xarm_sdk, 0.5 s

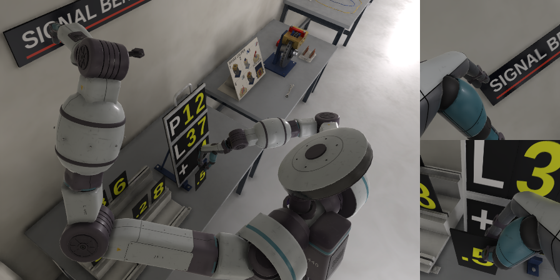R 576 -107 188, -17 41 -90, 97 21 -8, 0, tips 22 47 153, 30 67 155, 6 68 154. L 717 339 962, 50 0 -87, -87 0 -50, 119, tips 21 14 152, 30 -130 154, 6 -130 154. Camera -5 595 1511, 40 -50 -77, -68 -73 11
right.set_servo_cartesian([576.2, -107.3, 188.4, -174.7, -25.9, 99.9])
right.set_gripper_position(0)
right.move_thumb(21.6, 47.2, 152.9)
right.move_index(30.2, 66.5, 154.6)
right.move_middle(5.9, 67.8, 153.9)
left.set_servo_cartesian([717.3, 338.7, 961.7, -150.3, 0.2, -89.9])
left.set_gripper_position(850)
left.move_thumb(21.4, 13.5, 151.9)
left.move_index(29.9, -129.6, 153.6)
left.move_middle(5.8, -130.1, 154.5)

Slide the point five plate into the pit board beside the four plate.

right.set_servo_cartesian([614.2, -226.6, 189.1, -171.4, -26.0, 97.3])
right.move_thumb(23.6, 58.2, 149.9)
right.move_index(29.5, 59.7, 152.2)
right.move_middle(6.0, 64.9, 152.5)
left.set_servo_cartesian([717.4, 338.4, 961.6, -150.4, 0.3, -89.9])
